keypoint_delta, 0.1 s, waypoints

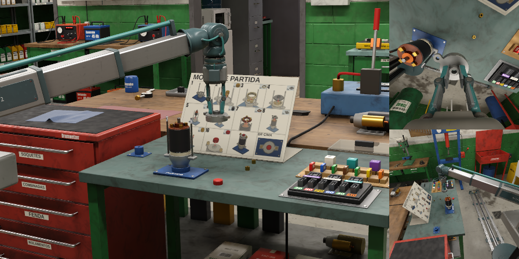R 54 388 1961, 1 100 0, 100 -1 -10, 21. Base. Camera 1480, -1 22 97, 100 3 0

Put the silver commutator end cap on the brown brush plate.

R406456525519499493478500507 B500500500
